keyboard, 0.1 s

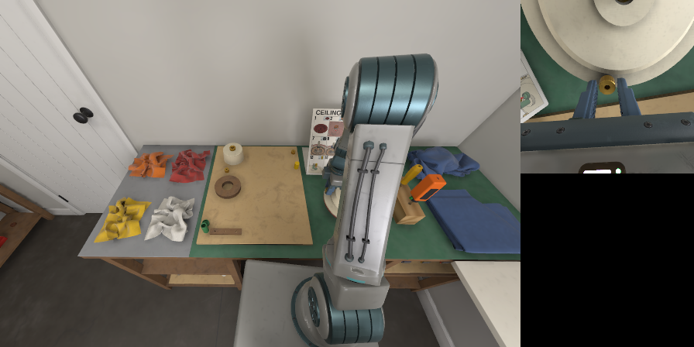R 276 632 447, 0 100 0, -12 0 -99, 26. Base. Camera 716, 0 77 64, 100 0 0

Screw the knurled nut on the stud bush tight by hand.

> q2
